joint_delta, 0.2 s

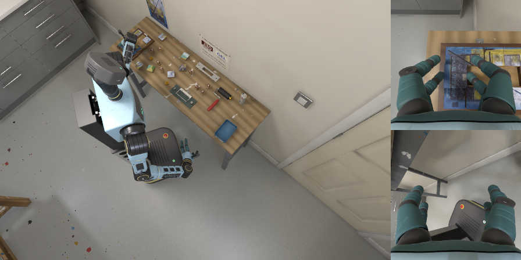R joints -20 12 5 72 85 -62 27, 300 -174 692, 33 77 -54, 36 -63 -69, 112, tips 19 -66 131, 19 66 131, -19 66 131, -19 -66 131. L joints -14 5 62 107 -19 -84 148, 108 664 884, -30 55 -78, 88 47 -1, 54, tips 19 35 131, 19 -35 131, -19 -30 132, -19 29 131. Torso joints 785. Base. Camera 277 -616 2324, 6 32 -95, 94 -33 -5

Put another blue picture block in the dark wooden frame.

Rt500500500i500500500m500500500r500500500 L500493497481493526512500t500500500i500500500m500514497r500486497
